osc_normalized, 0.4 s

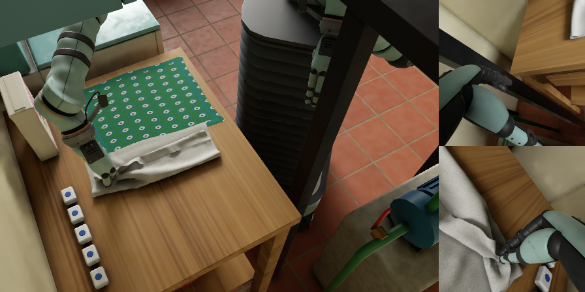R 558 -330 28, -4 -5 -100, 62 78 -7, 0, tips 11 35 106, 17 39 105, 2 41 107. L 276 51 144, 0 0 -100, -100 0 0, 81, tips 13 10 103, 18 -89 104, 3 -89 105. Camera 904 21 783, -54 -16 -83, -28 96 0

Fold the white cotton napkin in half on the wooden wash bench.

[0.000, 0.218, 0.231, 0.000, 0.000, 0.000, 1.00, 0.000, 0.000, 0.000, 0.000, 0.000, 0.000, 0.000, 0.000, 0.000, 0.000, 0.000, 0.000, 0.000, 0.000, 0.000, -1.00, 0.000, 0.000, 0.000, 0.000, 0.000, 0.000, 0.000, 0.000, 0.000]
